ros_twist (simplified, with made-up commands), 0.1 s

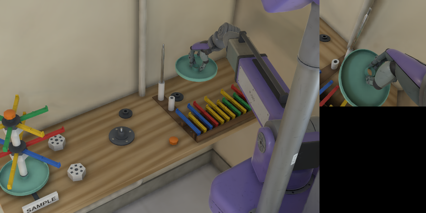R 697 -195 172, 1 5 -100, 99 16 2, 25, tips 15 27 122, 24 68 123, 6 67 123, -8 29 68, -17 30 59. Base. Camera -457 808 1297, 61 -44 -66, -56 -83 3

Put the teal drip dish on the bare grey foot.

twist: {linear: {x: -0.095, y: 0.253, z: 0.042}, angular: {x: 0.01, y: 0.10, z: 0.00}}
gripper: {position: 0.011}
thumb: {thumb_x: 0.000, thumb_y: 0.000, thumb_z: 0.000}
index: {index_x: 0.000, index_y: 0.000, index_z: 0.000}
middle: {middle_x: 0.000, middle_y: 0.000, middle_z: 0.000}
ring: {ring_x: 0.000, ring_y: 0.000, ring_z: 0.000}
little: {little_x: 0.000, little_y: 0.000, little_z: 0.000}
cmd_vel: {linear: {x: 0.000, y: 0.000}, angular: {z: 0.00}}
